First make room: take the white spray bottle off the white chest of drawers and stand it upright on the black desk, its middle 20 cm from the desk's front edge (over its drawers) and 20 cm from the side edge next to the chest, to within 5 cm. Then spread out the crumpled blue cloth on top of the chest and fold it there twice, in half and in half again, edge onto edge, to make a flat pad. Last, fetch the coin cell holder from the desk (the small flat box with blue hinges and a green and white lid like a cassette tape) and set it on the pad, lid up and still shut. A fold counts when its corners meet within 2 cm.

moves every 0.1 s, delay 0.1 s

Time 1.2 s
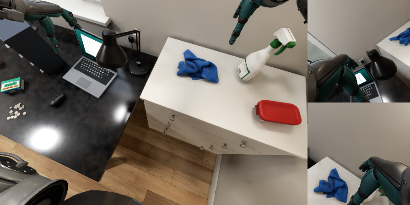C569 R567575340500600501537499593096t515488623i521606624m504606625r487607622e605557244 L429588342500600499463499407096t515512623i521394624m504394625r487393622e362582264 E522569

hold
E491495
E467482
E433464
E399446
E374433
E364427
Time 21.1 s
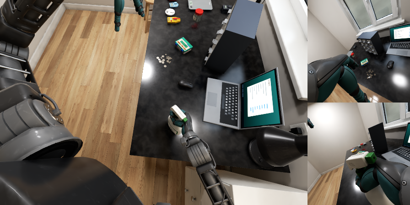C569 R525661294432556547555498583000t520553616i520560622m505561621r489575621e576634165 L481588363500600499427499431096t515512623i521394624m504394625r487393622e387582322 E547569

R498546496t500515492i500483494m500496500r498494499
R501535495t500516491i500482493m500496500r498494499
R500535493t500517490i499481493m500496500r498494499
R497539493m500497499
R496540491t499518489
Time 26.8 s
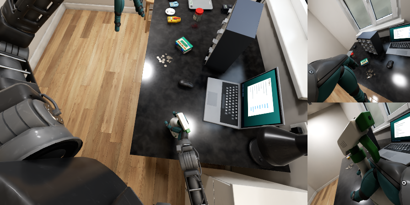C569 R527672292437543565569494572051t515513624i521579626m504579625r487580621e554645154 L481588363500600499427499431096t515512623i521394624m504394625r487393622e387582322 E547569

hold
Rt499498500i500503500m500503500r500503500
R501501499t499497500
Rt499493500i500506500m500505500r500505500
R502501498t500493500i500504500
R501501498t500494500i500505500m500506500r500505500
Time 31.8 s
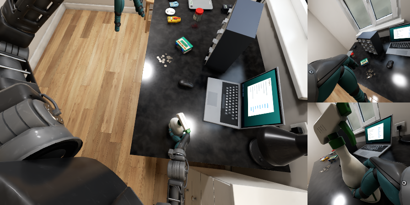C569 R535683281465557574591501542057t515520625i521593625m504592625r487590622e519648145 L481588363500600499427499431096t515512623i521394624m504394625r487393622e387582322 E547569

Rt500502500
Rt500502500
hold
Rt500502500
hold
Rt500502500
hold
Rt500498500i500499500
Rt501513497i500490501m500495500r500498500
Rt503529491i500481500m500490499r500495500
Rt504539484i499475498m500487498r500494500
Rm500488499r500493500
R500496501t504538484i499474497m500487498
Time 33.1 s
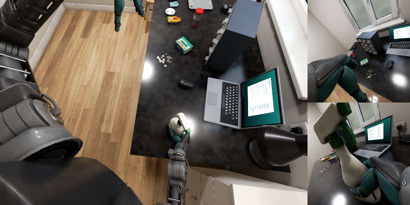C569 R535683281465557574591501542050t515524624i521589626m504590625r487589622e518648145 L481588363500600499427499431096t515512623i521394624m504394625r487393622e387582322 E547569

R499488502500498500500
R496484507500495501500
R492484513501490500500m501487499
R489489518501485500500
R486493521501482500500
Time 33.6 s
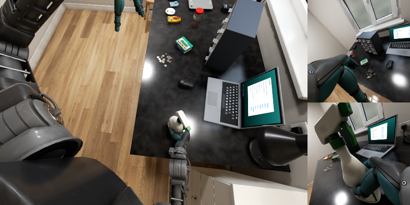C569 R532679283459557571587502548050t514524624i520589625m503590625r487589622e525648146 L481588363500600499427499431096t515512623i521394624m504394625r487393622e387582322 E547569

R486496522500482500500
R486499520500483500500
R490502515501487500500
R495505509501493500500e522495514
R498508504500497500500e510498507
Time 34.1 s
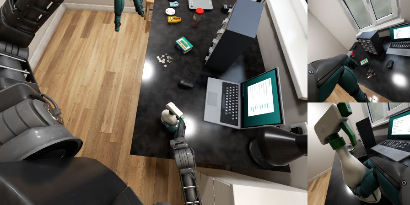C569 R524679292441557557570502571050t514524624i520589625m503589625r487589622e548647157 L481588363500600499427499431096t515512623i521394624m504394625r487393622e387582322 E547569

R500509501e502500503
R500507500e499501501
hold
hold
R501499500
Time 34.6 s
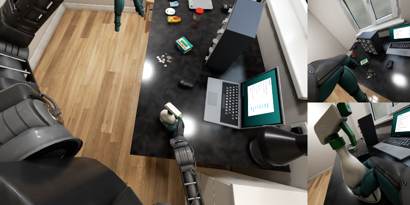C569 R524683293439557555568502573050t514524624i520589625m503589625r487589622e550647159 L481588363500600499427499431096t515512623i521394624m504394625r487393622e387582322 E547569

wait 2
R501501500t503530489i500481499m501490499r501495500
Rt501511498i500494500m500497500r500498500
Rt500499500i500501500m500501500r500501500
R500500500t500497500i500503500m500503500r500504500
Rt500496500i500505500m500505500r500506500
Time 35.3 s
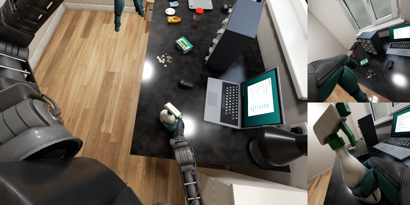C569 R524683293439557556568501573055t514521624i520591625m503591625r487590622e550647159 L481588363500600499427499431096t515512623i521394624m504394625r487393622e387582322 E547569

Rt500474499i500515499m500516500r500514500
Rt501476500i500511500m501511500r500509500
Rt501484500i501503500m501502500r501502500
R502499498t500494500i501497501r501497500
R511491490t500498500i500495501m500495500
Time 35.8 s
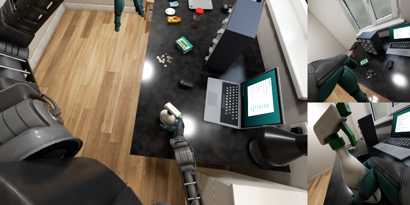C569 R524683293439557556568502573090t515497625i521602625m504601626r487600622e550647159 L481588363500600499427499431096t515512623i521394624m504394625r487393622e387582322 E547569

R521481482t500497500i500498500m500499500r500501500
R527475476
R527474476t500497500i500504500m500504500r500504500
R525471478
R524467480t500498500
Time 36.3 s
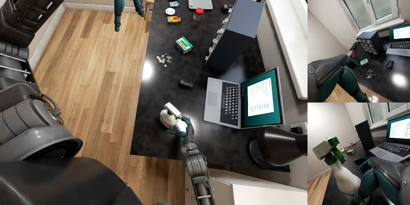C569 R536671282439557556568502573094t515492624i521602625m504602626r488602622e562639148 L481588363500600499427499431096t515512623i521394624m504394625r487393622e387582322 E547569

R521460483e528476483
R518454486e528475487
R515450490501499500500e527475491
R513449493t500505500i500496500m500496499r500496500 L500499500t500496501i500505501m500505500r500505500
R513450496500497500500 L500495500
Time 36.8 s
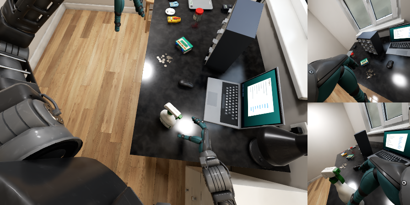C569 R544650276439557556568501573096t515491624i521602625m504602626r488603622e573630142 L481588363500600499427499431096t515512623i521395624m504394625r487393622e387582322 E547569

R512452498500496500500i500495500m500495500r500496500 L500489500t500492501i500507501m500505500r500505500
R513454500501495500500i500495500m500494500r500496500 L500486500t500494500i500505500m500505500r500505500
R512456501501494500500t500506499i500494500m500494500r500491500 L500485500t500490500i500506500m500510500r500510500
R513458501500494500500t500505500i500495500m500495500r500496500 L500486500t500495500m500505500r500505500
R513457501500494500500t500510500i500494500m500495500r500492500 L500486500t500490500i500509500m500509500r500509500
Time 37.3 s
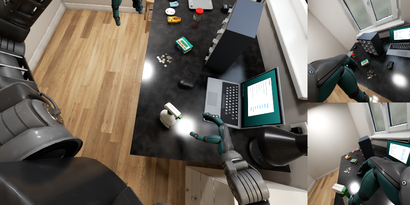C569 R551625275435557550561501579076t515501624i521592625m504593625r488592622e588615144 L481582363500600499427499431078t515499624i521406625m504406625r488406622e388577323 E547569

R512457501501494500500t500506500i500494500m500495500r500496500 L500486500t500494500i500510500m500505500r500505500
R511460501501495500500t500505500i500494500m500495500r500496500 L500487500t500495500i500504500m500505500r500505500
R508474501500497500500t500501500i500499500m500499500r500496500 L500492500t499500500m500501500r500505500
Rt500508500i500496500m500498500 L500497500t500492500i500504500m500503500r500504500
Rt500502500i500499500m500497500 Lt500498500i500503500m500504500
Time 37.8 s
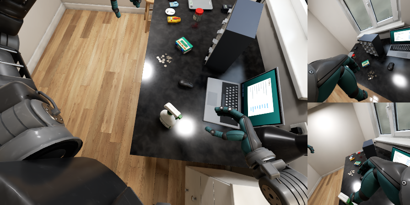C569 R555609275432557546556500583062t515509624i521585625m504587625r488585622e593607147 L481577363500600499427499431063t515491624i521414626m504412625r488415622e388573323 E547569

Rt500508500i500495500 Lt501489500i500506500
Rt500498500i500501500 L500500500t500502500i500499500 B500499499
B499499494
B497497485
R499500500 B494495473
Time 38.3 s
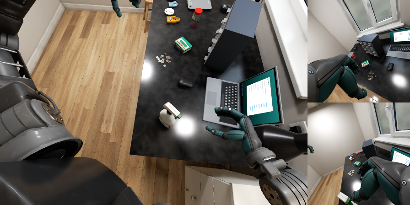C569 R555609275431557546556500583059t515510624i521584625m504584625r488585622e593607146 L481577363500600499427499431059t515490624i521416626m504416625r488415622e388573323 E547569

B492493462
B490490451
B488488442
B486486434
B486483427
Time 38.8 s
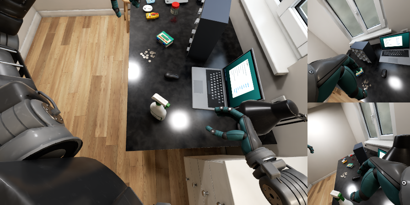C569 R555609275432557546556500583060t515510624i521584625m504584625r488585622e595607150 L481577363500600499427499431060t515490624i521416626m504416625r488415622e385573322 E547569

B486481422
B485480418
B486478416
B488477416
B490477417
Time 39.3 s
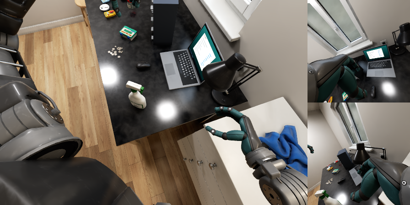C569 R555609275431557546556500583060t515510624i521584625m504584625r488585622e595607151 L481577363499600499427499431060t515490624i521416626m504416625r488415622e384572322 E547569

B491477420
B493478424
B494480430
B496482437
B498484446
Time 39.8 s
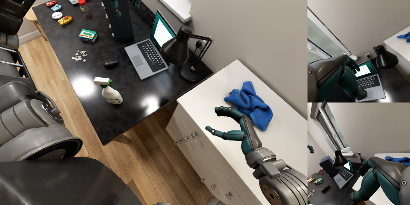C569 R555609275432557546556500583060t515510624i521584625m504584625r488585622e594607150 L481577363499600499427499431060t515490624i521416626m504416625r488415622e385572322 E547569

B499487456
B499491467
B500494478
B500497490
hold
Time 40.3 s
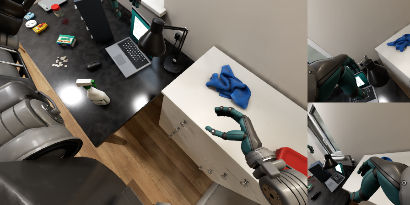C569 R555609275432557546556500583060t515510624i521584625m504584625r488585622e593607147 L481577363499600499427499431060t515490624i521416626m504416625r488415622e388573323 E547569

hold
hold
hold
hold
hold
